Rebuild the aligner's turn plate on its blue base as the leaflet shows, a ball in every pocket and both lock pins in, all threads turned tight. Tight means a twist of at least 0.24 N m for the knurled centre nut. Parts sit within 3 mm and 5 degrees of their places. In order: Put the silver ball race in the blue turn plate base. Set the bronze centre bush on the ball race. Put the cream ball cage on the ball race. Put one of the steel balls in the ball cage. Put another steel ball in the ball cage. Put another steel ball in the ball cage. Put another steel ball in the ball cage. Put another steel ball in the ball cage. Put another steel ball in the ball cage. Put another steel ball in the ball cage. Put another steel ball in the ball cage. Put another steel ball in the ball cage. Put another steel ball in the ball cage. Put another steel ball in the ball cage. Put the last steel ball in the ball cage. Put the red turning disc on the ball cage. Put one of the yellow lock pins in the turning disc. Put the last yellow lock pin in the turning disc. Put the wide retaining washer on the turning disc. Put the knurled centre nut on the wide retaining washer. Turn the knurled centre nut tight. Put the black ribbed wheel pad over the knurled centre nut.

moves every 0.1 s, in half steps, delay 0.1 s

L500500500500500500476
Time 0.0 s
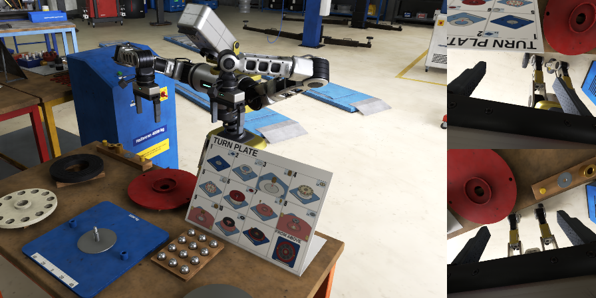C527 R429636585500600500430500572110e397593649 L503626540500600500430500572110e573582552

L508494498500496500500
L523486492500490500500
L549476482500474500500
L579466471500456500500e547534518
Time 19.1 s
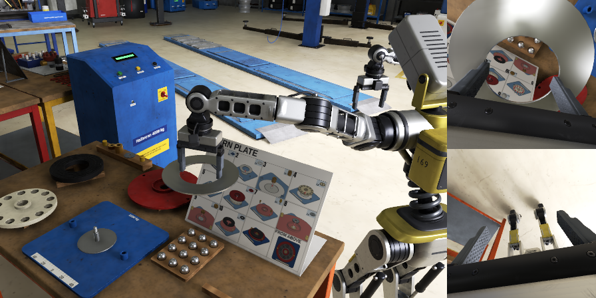C527 R642636625500600500597500526110e713593622 L485636481500600500405500530100e557588479

B561503551
L502494501 B563503553
B566503555
R500500500 L501494498500498500500 B568503557
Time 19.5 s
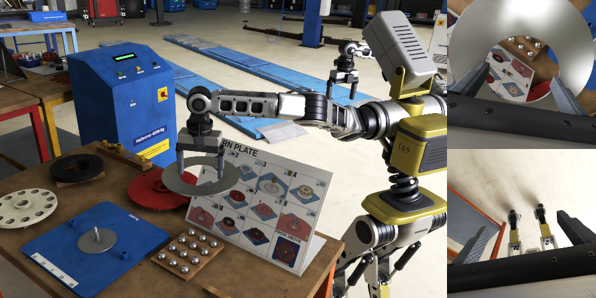C527 R621636643500600500592500539110e695593647 L485636480500600500401500517100e557588485

B570504559
B571504560
B573504561
B574504562
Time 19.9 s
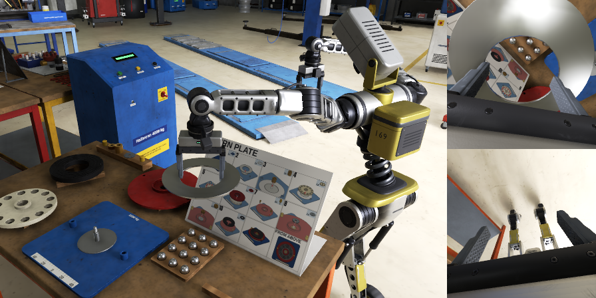C527 R590636662500600500584500555110e663593678 L486636477500600500400500498100e555588496

B575504562
B575504563
B576505563
B576505564
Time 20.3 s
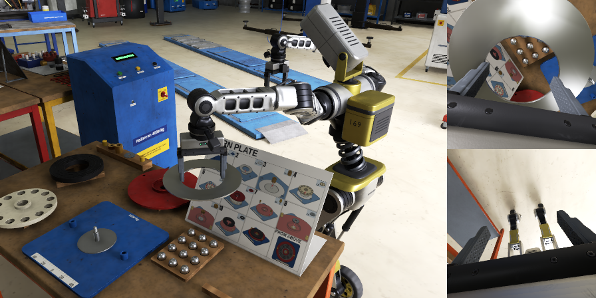C527 R550636678500600500570500571110e612593712 L487636475500600500403500477100e550588509

B576504563
B575504563
B574504562
B573504562
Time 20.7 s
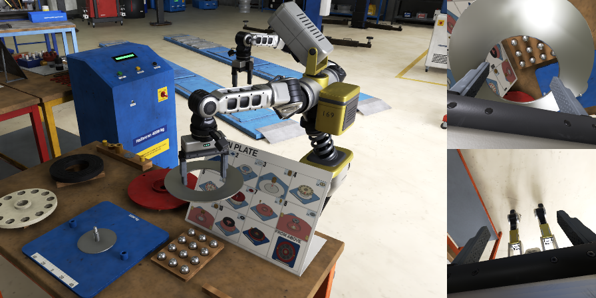C527 R516636684500600500557500582110e578593726 L488636473500600500408500461100e546588516

B572504561
B571504559
B569504557
B567504556
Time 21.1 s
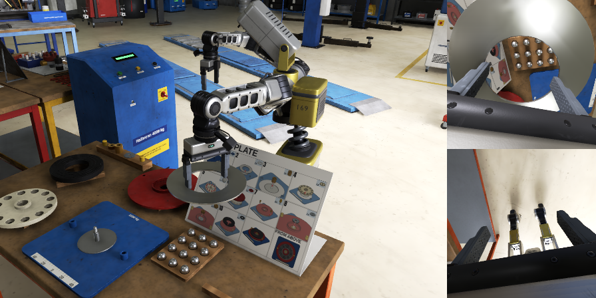C527 R479636684500600500541500591110e532593736 L490636471500600500417500445100e539588524

B565503555
B563503552
L501494503 B560502550
B556502547
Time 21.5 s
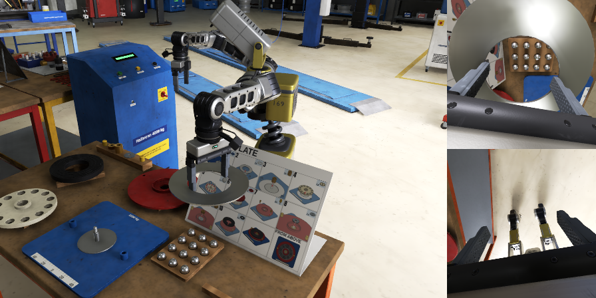C527 R443636677500600500524500597110e480593738 L492636470500600500428500431100e529588532

B553502545
L502494501 B550502542
B547502539
L499494502 B544502536
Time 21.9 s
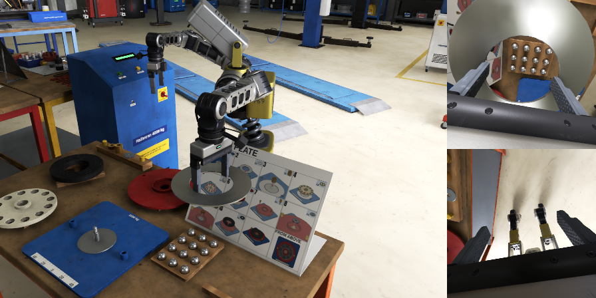C527 R421636669500600500513500599110e455593735 L493636469500600500436500423100e524588534

B540501533
B535501530
B531501527
B527501523
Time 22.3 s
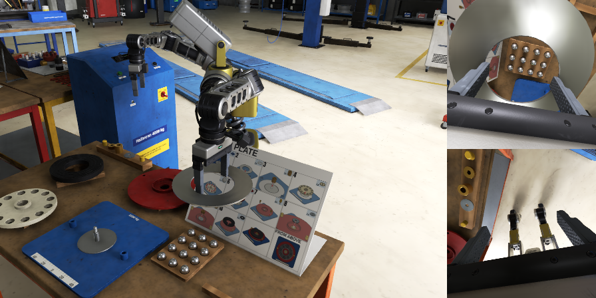C527 R403636661500600500503500600110e429593729 L494636469500600500444500417100e519588537

R501500503 B523500519
L499494502 B519500515
L499494502 B515500512
L499494502 B510500509
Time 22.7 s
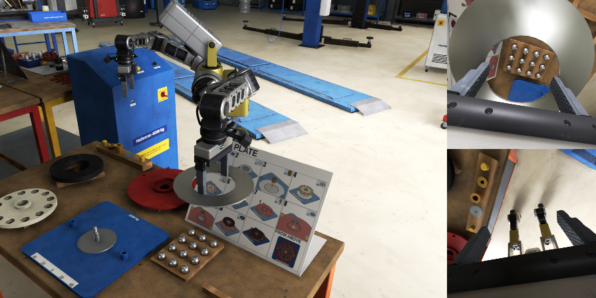C527 R394636656500600500498500600110e414593725 L495636469500600500449500414100e515588538

B505500505
B502500498
B500500487
B500500473
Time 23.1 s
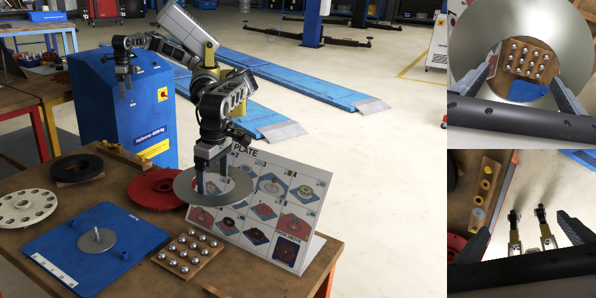C527 R392636655500600500498500600110e410593723 L494636469500600500449500414100e514588538

L496494502500502500500 B500500458
R500500504 L495494501 B500500446
B500500437
L498494503 B500500430
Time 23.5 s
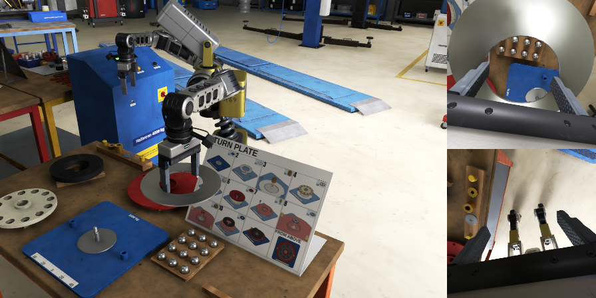C527 R393636671500600500514500599110e423593736 L464636471500600500435500424100e494588536

R501500503 B500500427
B500500428
B500500433
B500500440
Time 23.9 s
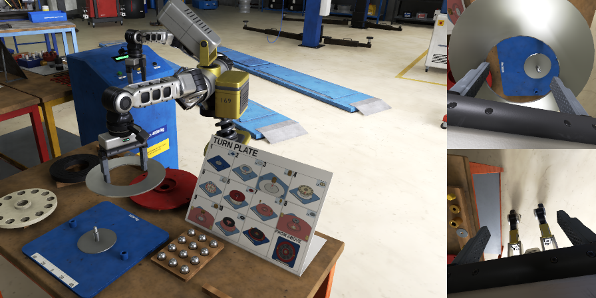C527 R399636690500600500532500595110e438593747 L429636480500600500422500437100e475588537

B500500451
R500500500 B500500463
L503494499 B500500478
L505494499
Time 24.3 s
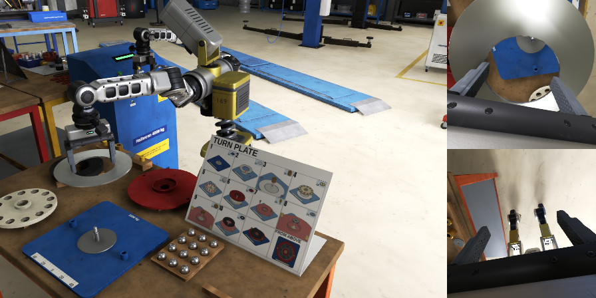C527 R405636703500600500545500589110e454593754 L406636491500600500414500449100e456588542

R501500498
hold
hold
hold
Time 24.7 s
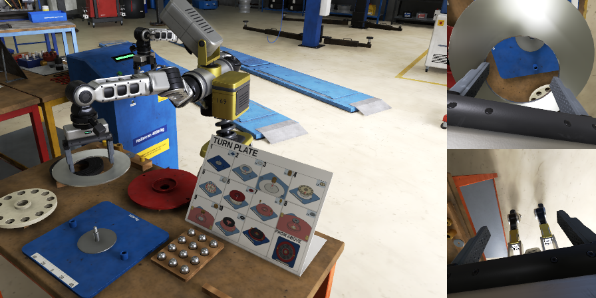C527 R405636702500600500545500589110e454593754 L406636490500600500414500449100e457588542

L502498501
hold
L500500500
L498508499
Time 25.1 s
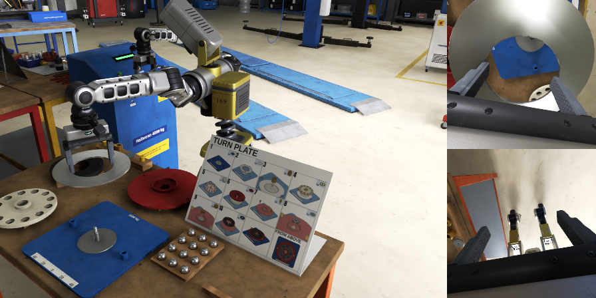C527 R405636702500600500545500589110e454593754 L406637490500600500414500449100e457588542

L500524493
L501548487
L499570481
L499584478
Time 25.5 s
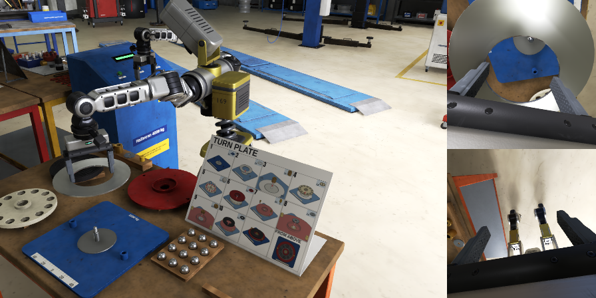C527 R405636702500600500545500589110e454593754 L406645488500600500414500449100e456591540

L498592476
L499594474
L498592476
L498586480
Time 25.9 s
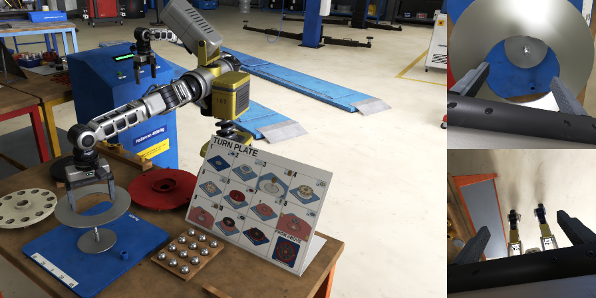C527 R405636702500600500545500589110e454593754 L405667482500600501414500449100e453601537

L499578486
L501566494
L502552501
L501536503
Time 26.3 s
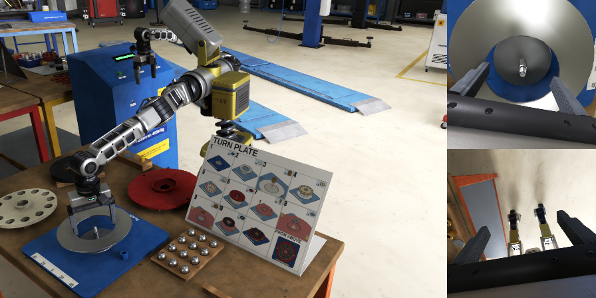C527 R405636702500600500545500589110e454593754 L405684480500600501414500449100e448610535

L500520500
hold
hold
hold
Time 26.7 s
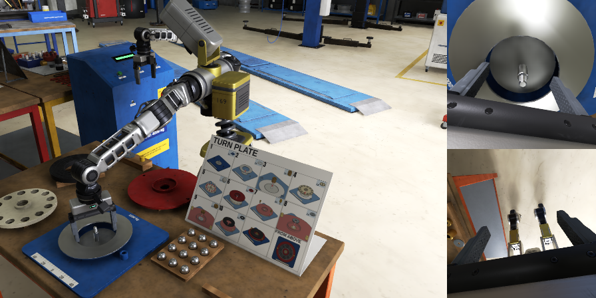C527 R405636702500600500545500589110e454593754 L405689480500600500414500449100e446613535

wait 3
L503494499
L502494497
L502496497
L501498498
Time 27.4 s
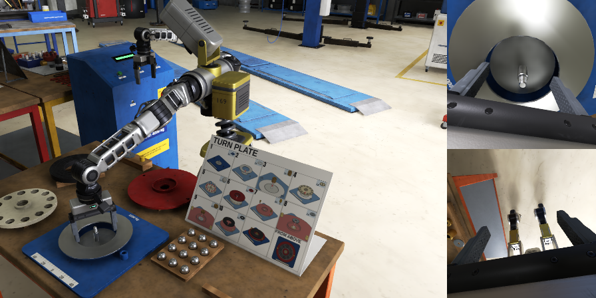C527 R405636702500600500545500589110e454593754 L405689479500600500414500449100e446614535

L500500500
L499504502
L500506500
L502504501
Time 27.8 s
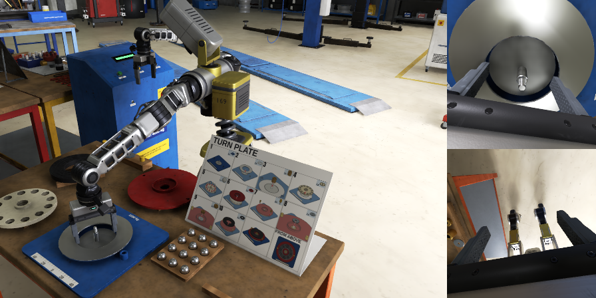C527 R405636702500600500545500589110e454593754 L405691479500600500414500449100e446614535

L500504500
L500506500
L500506500
L502504501
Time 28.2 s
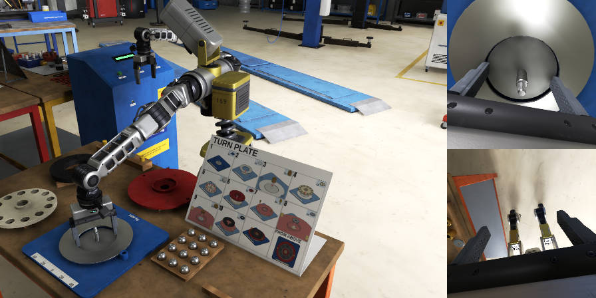C527 R405636702500600500545500589110e454593754 L405693479500600500414500449100e445616535

L502504501
hold
hold
hold
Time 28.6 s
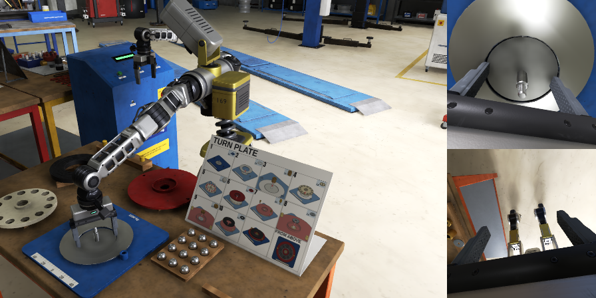C527 R405636703500600500545500589110e454593754 L405694479500600500414500449100e444616535

hold
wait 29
L499502502500500500490
L499502502500500500490
L500502500500500500462
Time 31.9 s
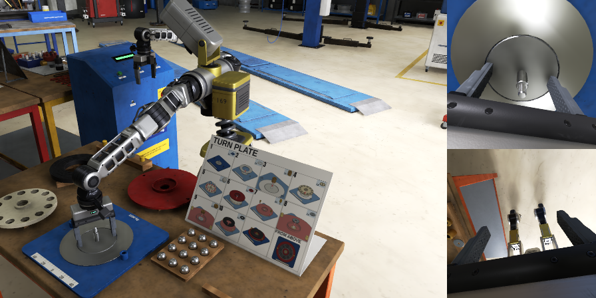C527 R405636703500600500545500589110e454593754 L405694479500600500414500449090e444616535

L500502500
hold
hold
hold
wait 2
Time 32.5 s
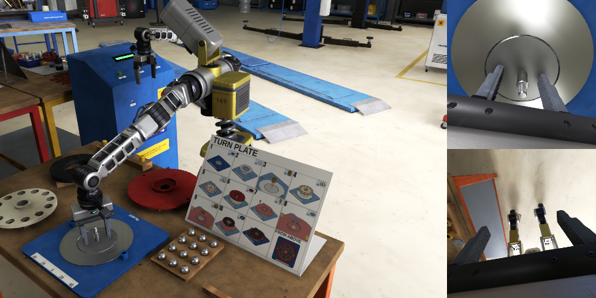C527 R405636703500600500545500589110e454593754 L406694479500600500414500449052e445616535

L500500500
L499494502
L492476509
L482458524
